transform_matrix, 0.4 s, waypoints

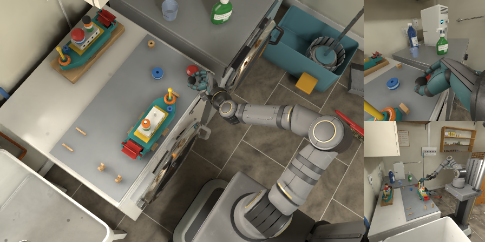R 475 -274 82, 77 21 -60, 26 -97 0, 14, tips 13 20 104, 13 57 105, 6 37 54. Base. Camera 244 220 1264, 14 -28 -95, -82 -57 5
matrix: 0.581 0.259 0.772 0.475 0.155 -0.966 0.207 -0.274 0.799 -0.001 -0.601 0.082; gripper: 0.014; thumb: 0.013 0.020 0.104; index: 0.013 0.057 0.105; middle: 0.006 0.037 0.054
base: 0.000 0.000 0.000

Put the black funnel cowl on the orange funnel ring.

matrix: 0.499 0.559 0.663 0.481 0.336 -0.829 0.447 -0.217 0.799 0.000 -0.601 0.165; gripper: 0.000; thumb: 0.014 0.030 0.102; index: 0.014 0.047 0.103; middle: 0.006 0.038 0.052
